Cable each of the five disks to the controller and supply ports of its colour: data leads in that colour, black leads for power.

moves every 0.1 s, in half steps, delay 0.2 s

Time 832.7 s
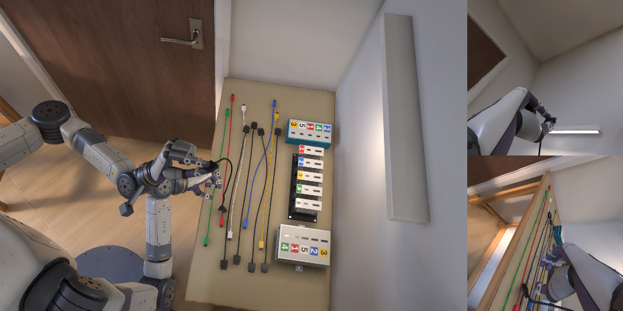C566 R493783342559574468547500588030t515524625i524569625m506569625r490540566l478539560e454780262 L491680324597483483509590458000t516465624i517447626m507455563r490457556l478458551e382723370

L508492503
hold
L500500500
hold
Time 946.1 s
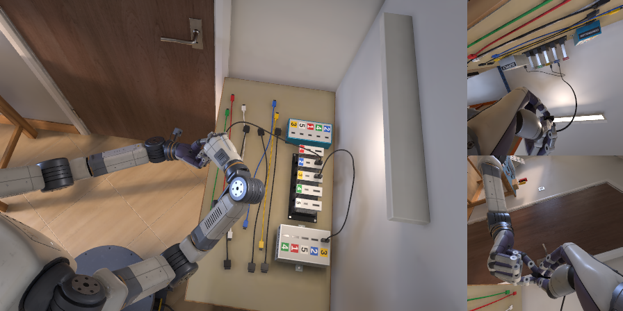C566 R497742367505570572424456548003t515533624i524551625m504552626r490541557l479541552e470768281 L495748370560421511427451548000t515461624i517443625m506454562r490457556l478458551e371764346

Rt501509497i498501499m501501497r500500504l500500503
Rt500501500i500509500m501508499r500499509l501498507
Rt500499500i501509500m501509500r500499507
Ri500509500m501507500
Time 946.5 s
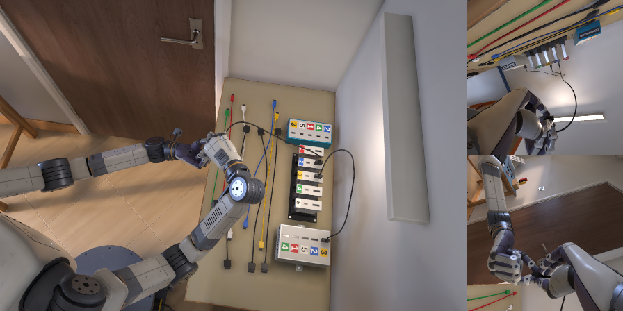C566 R497743367505570572424456548006t515534624i524555625m505556625r490541561l478540555e470768281 L495748370560421511427451548000t516461624i517443625m506454562r490457556l478458551e371764346

Ri499507500m501503500r500500502l500500502
Rm501500500
Ri500505501
R498502501
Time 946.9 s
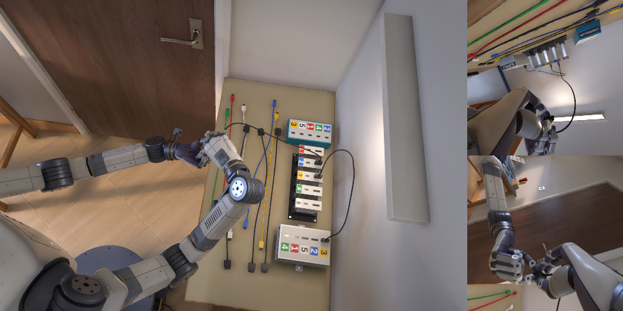C566 R497743368505570572424456548014t515533624i523562624m506562625r490540566l479539560e470768281 L495748370560421511427451548000t516461624i517443625m506454562r490457556l478458551e371764346

R496504500i500498500 Lt505483493i502518492
R497504499i500497500 Lt504490497i500511496
R498502501i500497500
hold
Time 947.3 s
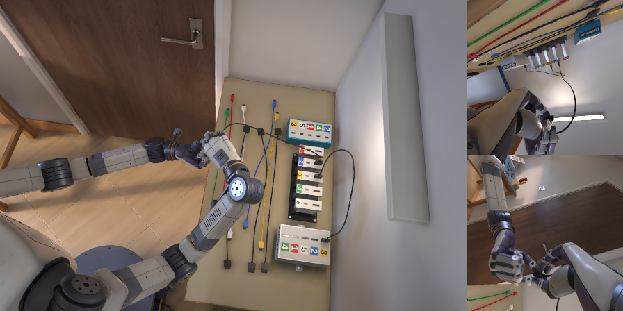C566 R496743368505570572424456548015t515532624i524563625m507562625r490540566l479539560e469769280 L495748370560421511427451548000t516462624i516443625m506454562r490457556l478458551e371764346

Rt500504500i500496500m500495500 Li502510496
Ri500496500
Rt500504500i500495500m500495500
Rt500505500i500495500m500495500
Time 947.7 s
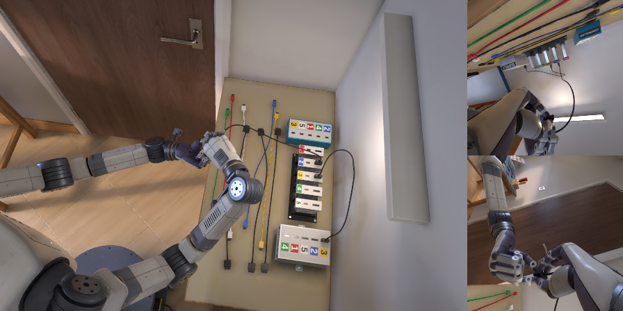C566 R496743368505570572424456548010t515534624i524559625m507558625r490540566l479539560e469769280 L495748370560421511427451548000t518462624i516443625m506454562r490457556l478458551e371764346

Rt500505500i500494500m500495500 Lt500488496i501511496
Rt500503499i500498499m500499499 Lt500487495i501513495
Rt501514496i498492497m499493497r500500498l500500499 Lt501484494i502515494
Rt503525491i497487495m499488494r500500497l501500497 Lt501482493i503518493
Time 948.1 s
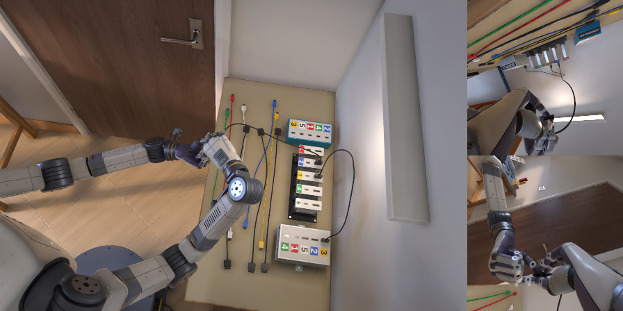C566 R496743368505570572424456548006t515535625i524557626m507555626r490540566l479539560e469769280 L495748370560421511427451548000t517462624i516443625m506454562r490457556l478458551e371764346

Rt504530487i496484494m498485493 Lt502479492i504520492
Rr500500497l501501497 Lt502477490i504522490
Rr500500497 Lt502475489i505524489
Rt504529487l500500498
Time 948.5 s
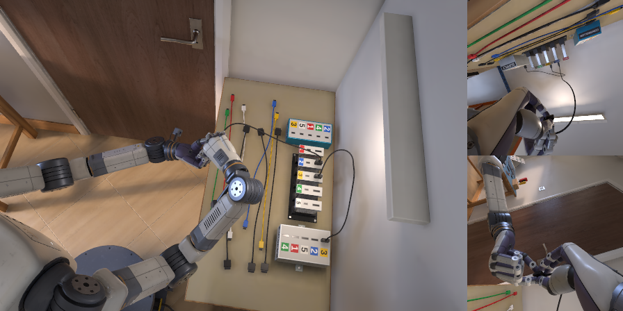C566 R496743368505570572424456548003t514537625i523556626m502554626r490540563l479540557e469769280 L495748370560421511427451548000t518461624i516444625m506454562r490457556l478458551e371764346

Ri498484494r500500497l500500498 Li504524488
hold
Rr500501497l500501498
hold
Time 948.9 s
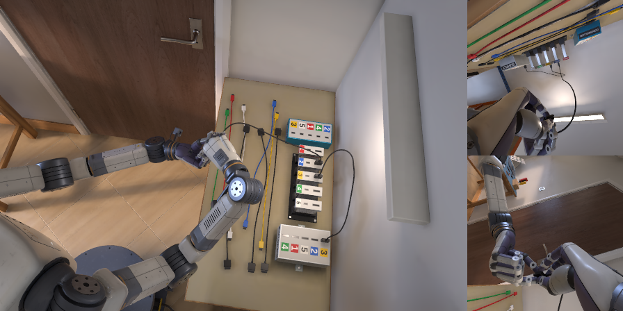C566 R496743368505570572424456548003t514537625i524556626m501553625r490540560l479540554e469769280 L495748370560421511427451548000t518461624i517444625m506454562r490457556l478458551e371764346

Rr500501498l500501498
hold
Lt500476489
Rt503522491i497488495m504490494r500501499
Rt501508498i499496499m502496499r500501500
Rt500499500i500501500m499501500r500500501
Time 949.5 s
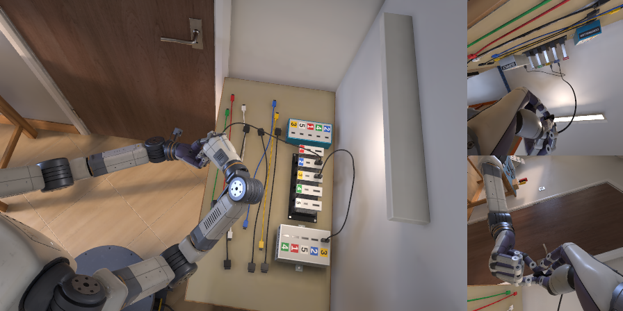C566 R496743368505570572424456548003t514536625i524556626m502554626r490541557l478541552e469769280 L495748370560421511427451548000t518461624i517444625m506454562r490457556l478458551e371764346

Rt500497500i500504500m497503500r500499501
Rt500495500i500505500m497504500
Rt501492499i500510499m500510499r500500503l501498502
Rm503508499r500500504l501497503
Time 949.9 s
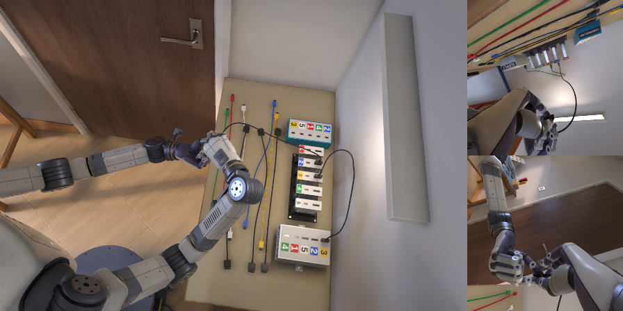C566 R496743368505570572424456548010t514533625i524559626m501557626r490541558l478541552e469769280 L495748370560421511427451548000t517461624i517443625m506454562r490457556l478458551e371764346

Rt501496499i499507498m504505499r500499503l500499505 Lt499483493i502518492
R500500500t500501500i500501500m503501500r500500502l500500504 Lt500490497i501511496
Ri500498500m503500500r499500502
Ri500497501l500500502 Lt501489496
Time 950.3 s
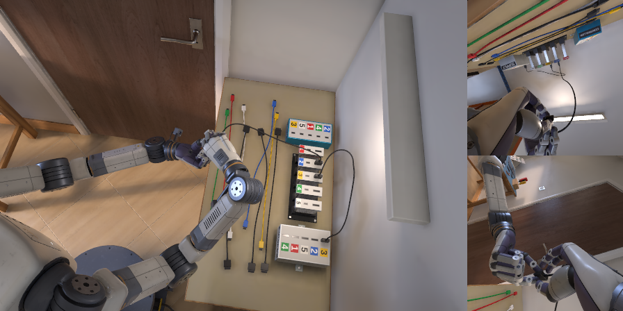C566 R496743368505570572424456548023t515527624i523567625m504564625r491540561l479539557e469769280 L495748370560421511427451548000t515462624i516443625m506454562r490457556l478458551e371764346

Rr500500502l500500502
Rr500500502
Rr500500502
Rr500500502
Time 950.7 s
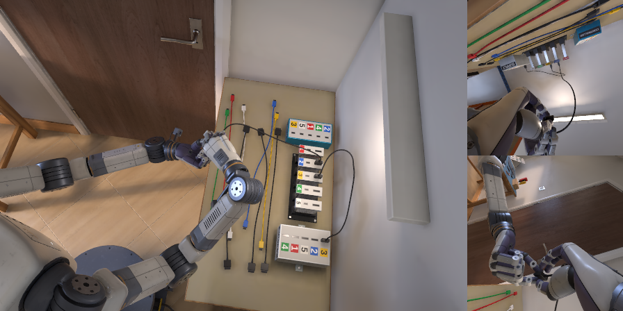C566 R496743368505570572424456548021t515529624i524565626m506564625r490541564l478539559e469769280 L495748370560421511427451548000t515462624i517443625m506454562r490457556l478458551e371764346

Ri500499499
hold
Ri500499499
hold
R501500497i500500501
Rt500505500i500497501m500496500
hold
Rt500505500i500494500m500496500
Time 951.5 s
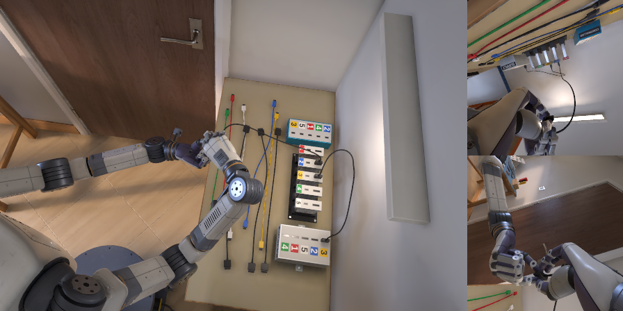C566 R496743367505570572424456548019t515530624i524564626m506564625r490541566l478539559e469769280 L495748370560421511427451548000t515462624i517443625m506454562r490457556l478458551e371764346

Rt500505500i500493499m500496500
Rt500504500i500493499m500496500
Rt500503500i500492499m500496500
Rt500499499m500496500 Lt501488496i502513495
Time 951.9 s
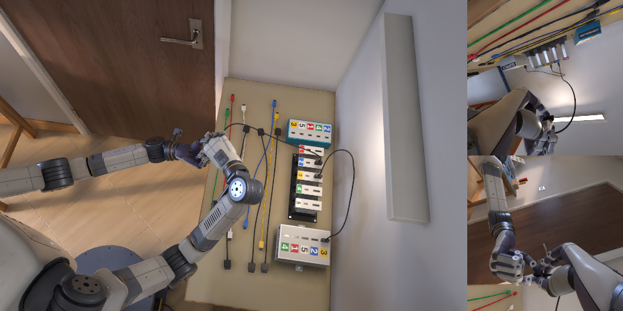C566 R496743367505570572424456548008t515535625i524559626m506558625r490541566l478539559e469769280 L495748370560421511427451548000t516462624i517443625m506454562r490457556l478458551e371764346

Ri499493499m500501500 Lt500486495i502516494
Rt500507498i498496498m500498499 Lt501483494i503519492
Rt502518495i497492497m500494497r500500498l501500498 Lt501481492i504522490
Rt503527490i496487494m499489494r500500497 Lt501479491i504524489
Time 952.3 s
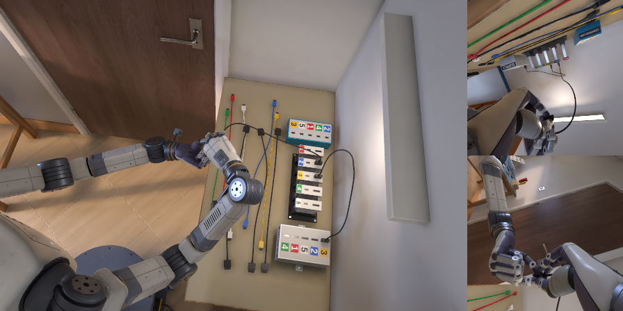C566 R496743367505570572424456548007t515534624i525555626m506557625r490541566l478539559e469769280 L495748370560421511427451548000t516461624i516442625m506454562r490457556l478458551e371764346

Rt503527489i497485494m499488494l501500497 Lt501477489i505526487
Ri497484493r500500497
Rr500500497l501500498 Lt501477490
Rm499487493l500500498
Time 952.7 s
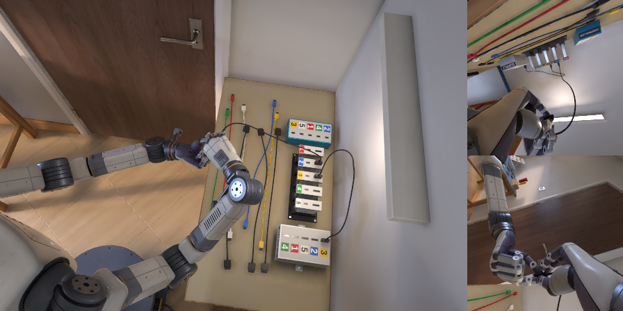C566 R496743367505570572424456548003t515538624i525556626m506556625r490540563l479539556e469769280 L495748370560421511427451548000t516460624i516443625m506454562r490457556l478458551e371764346

Rr500500497l500500498
hold
Rr500501497l500501498
hold
hold
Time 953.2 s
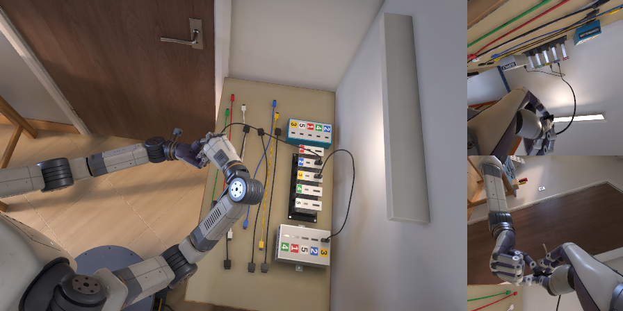C566 R496743367505570572424456548003t515538624i525555626m504556625r490541558l479540553e469769280 L495748370560421511427451548000t516461624i516443625m506454562r490457556l478458551e371764346

Rm501488494r499501498l500501498 Lt500488496i502514495
Lt500499500i500501500
Lt500502500i500498500
Rr500502499l500501500 Lt500504500i499496500
Lt500508500i499493500m500500502r500501502l500501501
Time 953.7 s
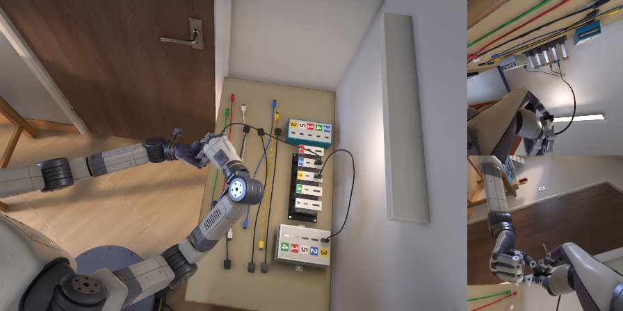C566 R496743367505570572424456548003t515537624i525555626m507556625r490542556l478541551e469769280 L495748370560421511427451548000t516462624i516442625m506454562r490457556l478458551e371764346

Lt499510500i499492500m500503504r500503503l501502505
Lt499507500i499491500m500503506r500501505l500501503
Lt499503500i498491500m500501505r500501503l501502505
R506496498502502499500 Li498491501m500500504r500500502l500501504
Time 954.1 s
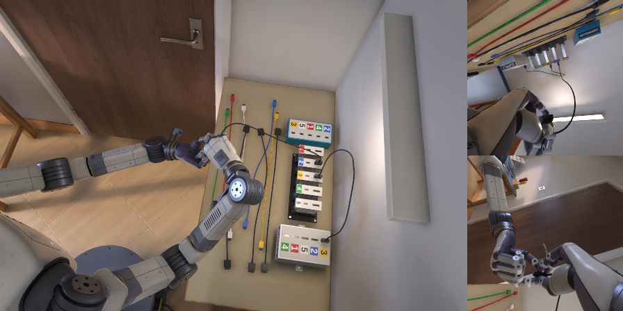C566 R497743367505570571424456548003t515537624i525555625m507556625r490543556l478542551e469769280 L495748370560421511427451548009t516471624i516438624m506457566r490459559l478460554e371764346

R515490488507504495500 L499504498t500499500i499495501r500500502
R531492479511512489500 L496508500i500503501m500500502r500500502e494500507
R543504477512522482500 L491512499i501505500m500500502r500500502l501500501e490502508
R554516479515532477500 L489512500502498499500i501505500m500500502r500500502l501500501e488504507
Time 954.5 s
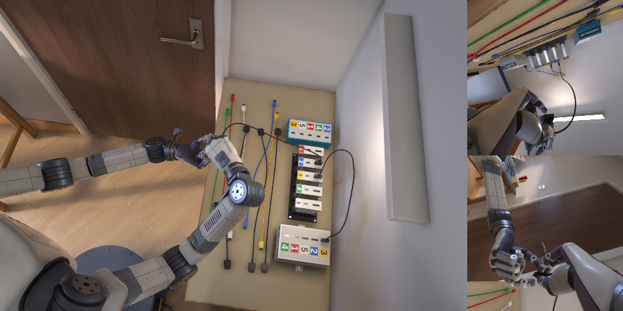C566 R500742365510567574425457549003t514537624i525555625m507556625r490543556l478542551e469769278 L495749370560421511427451548013t515471624i514430625m506457570r490459562l478461558e370764346

R559526481517538472500t504526488i496487494 L489514500m500500502r500500502e489506504
R566532481517542467500e460534451 L489516498m500500502r500500502l500500501e487504505
R566536483519546465500e459532443 L489516498m500500502
R567538485517546466500e460528441 L487516499503500501500m500499502r500501501
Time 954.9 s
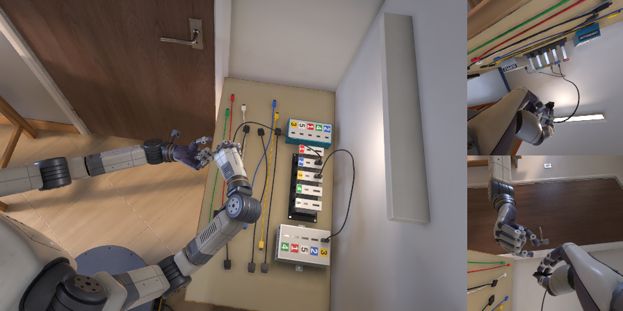C566 R513746361540554574431464563003t515538624i524555625m507556625r490543556l478542551e463775271 L493751370559420511426451547010t515471624i515435626m507457572r490459565l479461559e368765347

R564542488517548466500e460524447 L487516499
R567542489515548466500e467518453 L487518499r500500501e487504505
R569542484510550470500e473514463 L489518498500498500500e487504505
R574538475505552479500e476510483 L489516498e487504505
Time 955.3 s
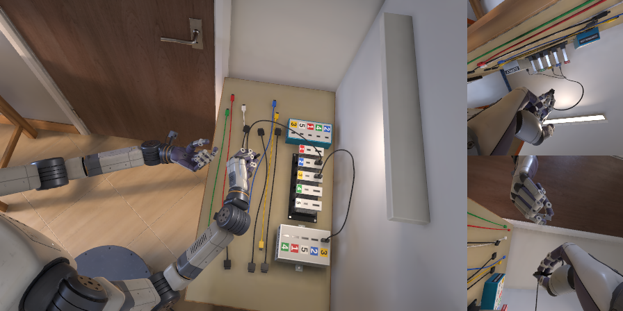C566 R527753358573533560447471580003t515538624i524555625m507556625r490543556l478542551e455780260 L490755369560421510426450546010t515471624i515435625m507456574r490460566l478461560e365766348

R574532465498554488500e473508513 L489516498e486504503
R572524455489552500500e474504538 L487518499e487504505
R570514447481550512500e486498553 L487516499502500499500e489504504
R564506443475546525500e511488551 L487516499503500501500e488504502
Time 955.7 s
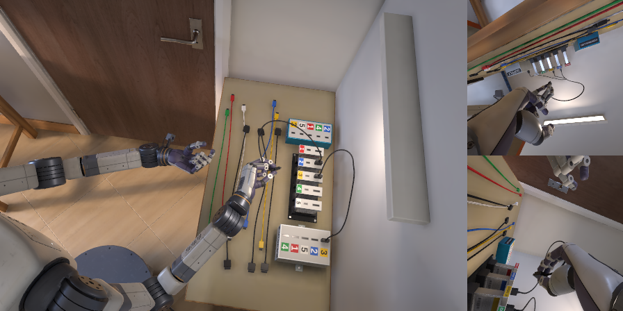C566 R543759349592525530476477594003t515538624i524555625m507556625r490543556l478542551e451781261 L488758369560421511426450545010t515471624i515435625m507456574r490460566l478461560e363767349

R558498439473542534500e540478542 L489516498503498501500e489506498
R548492436473536541500e568470527 L489516498
R542488437472532545500e576462530 L488516496
R539486440471530548500 L489516498
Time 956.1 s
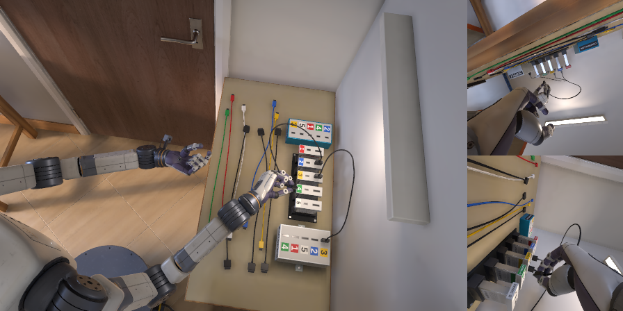C566 R554761336588547497507493599003t515538624i524555625m507556625r490543556l478542551e458778268 L485761369560421510426449544010t515471624i515435625m507456574r490460566l478461560e360768349

R534486444473526547500 L489516498
R527488449476520544500 L489514500503500501500
R521488455478516538500 L491512499
R517490466484512530500 L493508498
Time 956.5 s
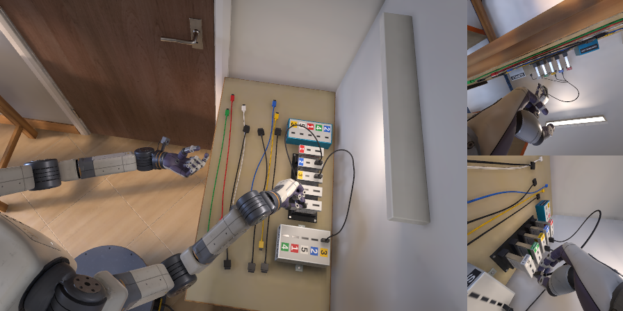C566 R561759323567569473524515596003t515538624i524555625m507556625r490543556l478542551e472768276 L483765368560421510426449544010t515471624i515435625m507456574r490460566l478461560e359769348

R511492474489508521500 L496508500500498500500
R505496485492504514500 L496504501
hold
R500500500499502503500
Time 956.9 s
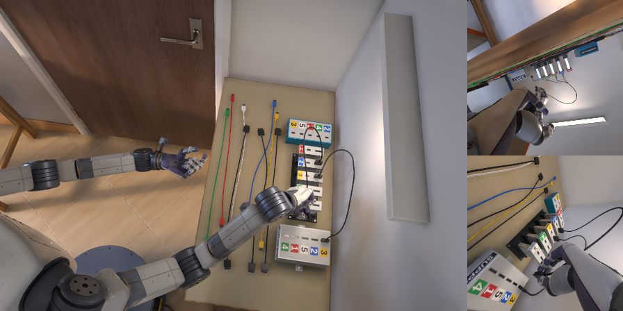C566 R562758317553576462526528593003t515538624i524555625m507556625r490543556l478542551e480762278 L482766368560421510426449543010t515471624i515435625m507456574r490460566l478461560e358770347

hold
hold
R500500500
hold
hold
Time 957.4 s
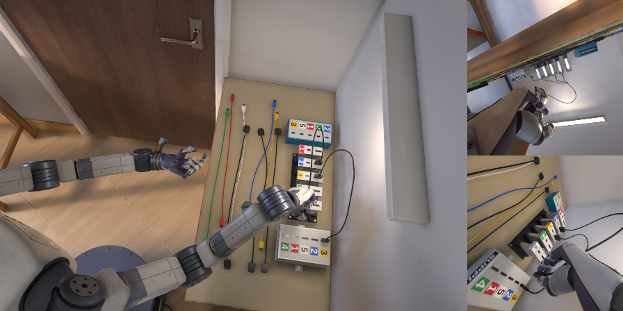C566 R562758317552577462526528592003t515538624i524555625m507556625r490543556l478542551e480761279 L481766368560421510426449543010t515471624i515435625m507456574r490460566l478461560e358770347

hold
R509506490508498505500
R518512480516498513500
R530522467522498519500
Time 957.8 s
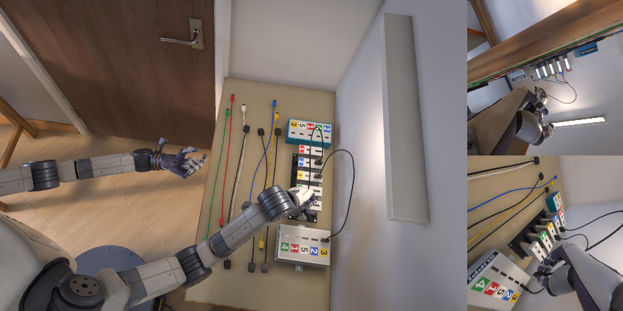C566 R562758317552577462526528592003t515538624i524555625m507556625r490543556l478542551e480761279 L481766368560421510426449543010t515471624i515435625m507456574r490460566l478461560e358770347

R537528462528498523500
R540536459532498526500
R540540459532496526500
R535544463528496523500
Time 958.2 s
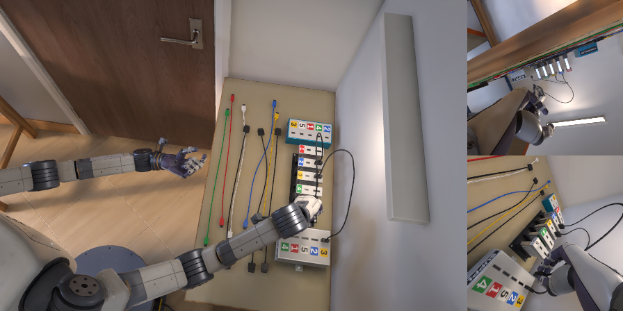C566 R568763311541588477522515596003t515538624i524555625m507556625r490543556l478542551e484759276 L482766368560421510426448543010t515471624i515435625m507456574r490460566l478461560e358770347

R529544469522498519500
R518538480515500511500
R509530490507500506500e502500499
R501518497
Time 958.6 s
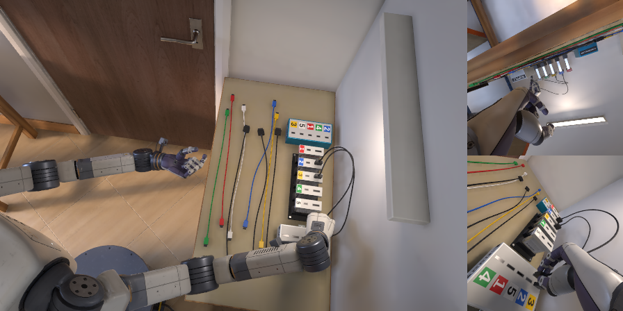C566 R574772305527596495519500598003t515538624i524555625m507556625r490543556l478542551e487757272 L482766368560421510426448543010t515471624i515435625m507456574r490460566l478461560e358770347

R500508500
hold
L499500498
hold
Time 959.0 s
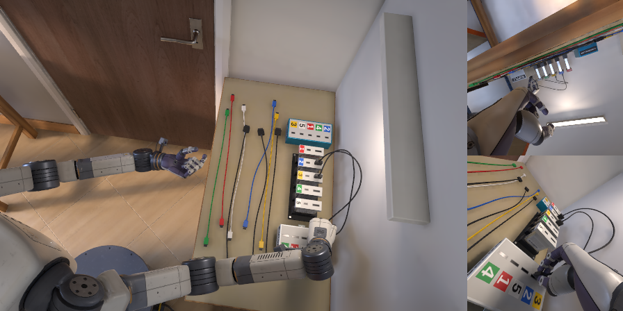C566 R575775304525597497518499598003t515538624i524555625m507556625r490543556l478542551e487757273 L481766368560421510426449543010t515471624i515435625m507456574r490460566l478461560e358770347

hold
hold
R499502498504498500500
R501504497507496502500
R501504497
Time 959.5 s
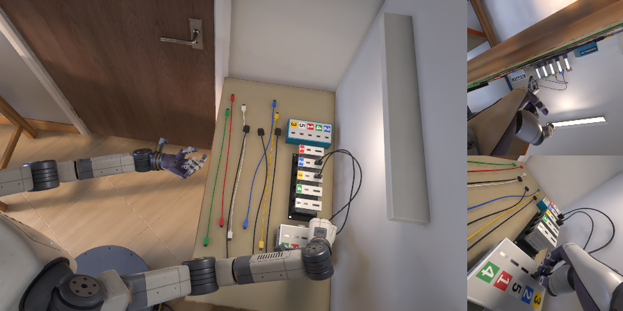C566 R575775304525597497518498598003t515538624i524555625m507556625r490543556l478542551e487757273 L481766368560421510426449543010t515471624i515435625m507456574r490460566l478461560e357770347

R502504499
R500506500
R500506500
R500508500
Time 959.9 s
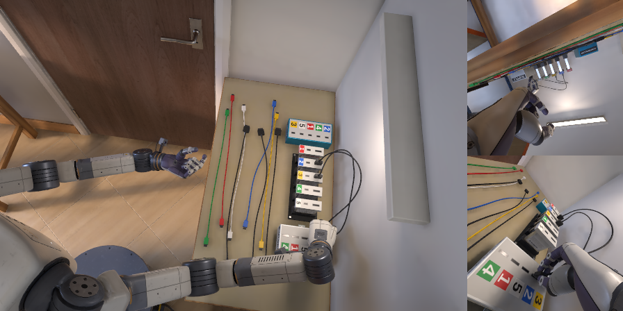C566 R575776304525597500517496598003t515538624i524555625m507556625r490543556l478542551e487757272 L481766368560421510426449543010t515471624i515435625m507456574r490460566l478461560e357770347

R500510500
R499512498
R499514498
hold
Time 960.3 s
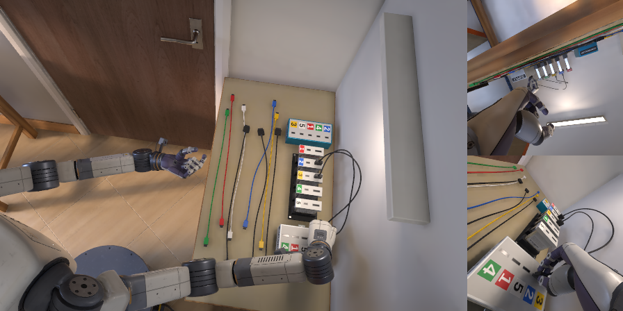C566 R575777303525597500517496598003t515538624i524555625m507556625r490543556l478542551e487758272 L481766368560421510426449543010t515471624i515435625m507456574r490460566l478461560e357770347

R502512499
hold
hold
hold
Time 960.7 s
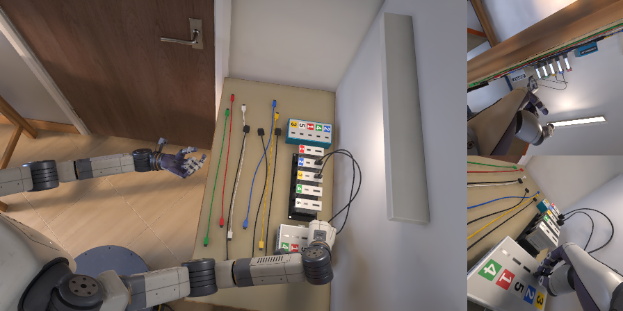C566 R575777303525597500517495598003t514538624i524555625m507556625r490543556l478542551e487758272 L481766368560421510426449543010t515471624i515435625m507456574r490460566l478461560e357770347

Re495500510
Re493496526
Re492492535
hold
hold
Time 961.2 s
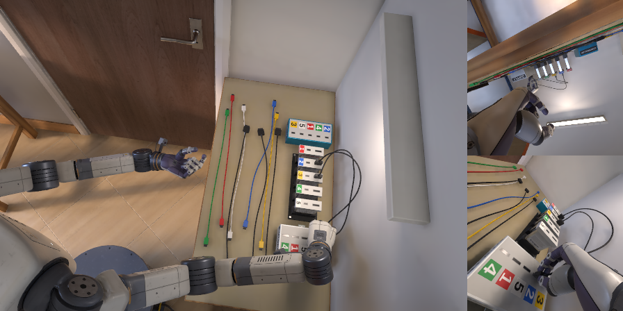C566 R575777303525597500517495598003t514538624i524555625m507556625r490543556l478542551e486757276 L481766368560421510426449543010t515471624i515435625m507456574r490460566l478461560e357770347

hold
R502512499t504531486i496483493m498486493
R502514499t506538479i495480490m498482490
Rt506539478i496479490
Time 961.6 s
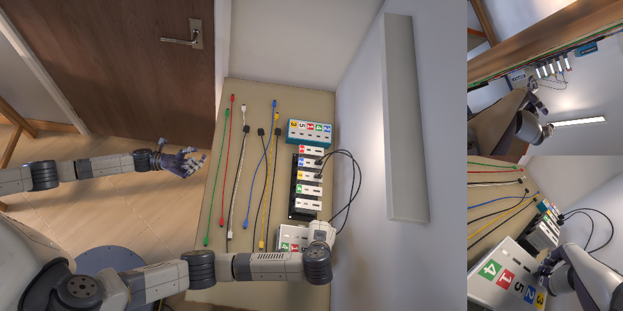C566 R575777303525597500517495598003t514538624i524555625m507556625r490543556l478542551e486756277 L481766368560421510426449543010t515471624i515435625m507456574r490460566l478461560e358770347

R503518497
R503526497
R504538494m498481490
R506550493i497478490
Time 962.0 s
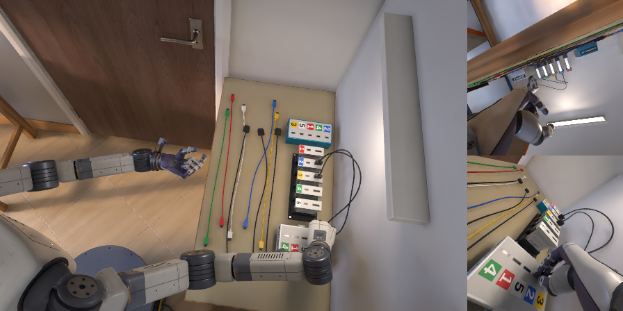C566 R575777303525597500517495598002t514538624i522555625m506556625r490543556l478542551e486757277 L481766368560421510426449543010t515471624i515435625m507456574r490460566l478461560e358770347

R507562491499500503500
R506564489e492510495
R506574489e490512495
R506574489
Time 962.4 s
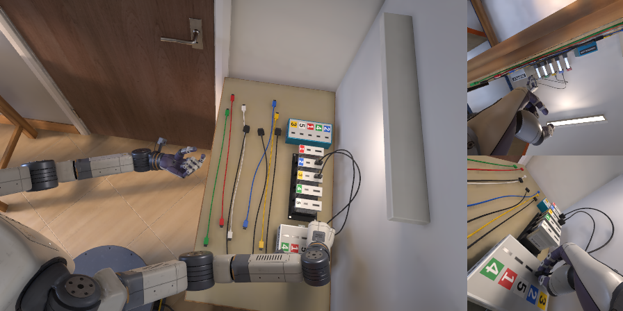C566 R575779303527596502517493598002t514540623i524556626m508557625r490543556l478542551e485757276 L480765368560420510425449543010t515471624i515435625m507456574r490460566l478461560e358770347

hold
hold
R513514501501500502500
hold
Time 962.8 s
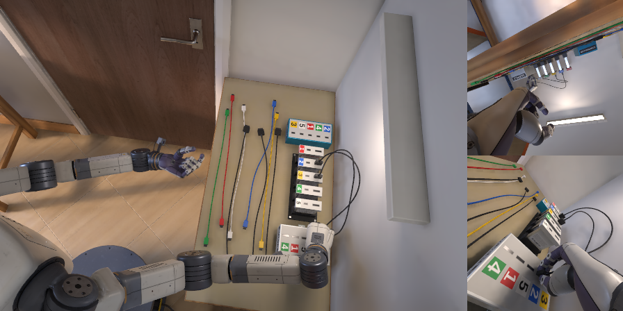C566 R575780303528596503517492598002t513540623i524556626m508558625r490543556l478542551e485758276 L480765368560420510425449543010t515471624i515435625m507456574r490460566l478461560e358770347

hold
L504502500
R512518498
R510516498
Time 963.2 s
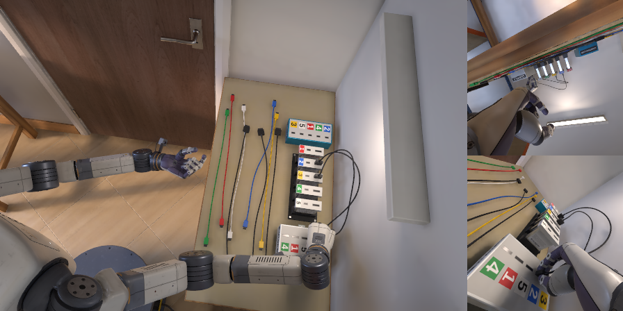C566 R575780303527596504517491598002t514540623i525556626m509557625r490543556l478542551e485758277 L481765368560421509426449543010t515471624i515435625m507456574r490460566l478461560e358770347

hold
R508514499
R506512498
hold
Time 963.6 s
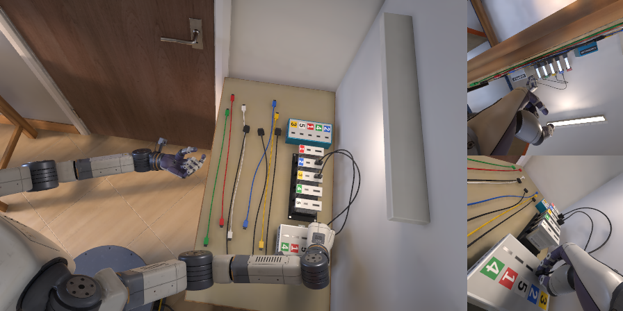C566 R575780303527596504517491598002t514540623i525556626m509557625r490543556l478542551e485758277 L481766368560421510426449543010t515471624i515435625m507456574r490460566l478461560e358770347

R504510499498500501500
R504506499
R506500498
R506502498
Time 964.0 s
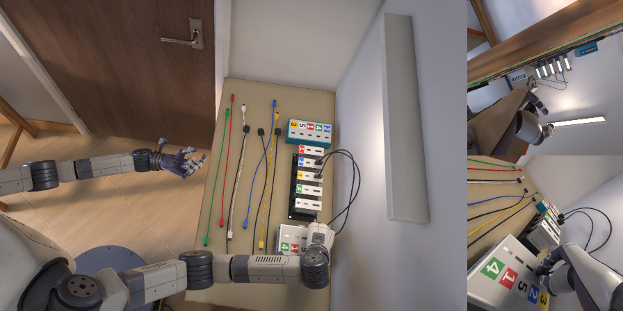C566 R575780303527596504517491598002t514540623i525556626m509558625r490543556l478542551e485758277 L481766368560421510426449543010t515471624i515435625m507456574r490460566l478461560e358770347

R504508499m496479489
R504510499t506532484i495481491m496483491r500499501l501499501
Rt503513495i498494497m498493496r500498504l501498503
Rt502494501i500505499m501504499r500499506l500499505
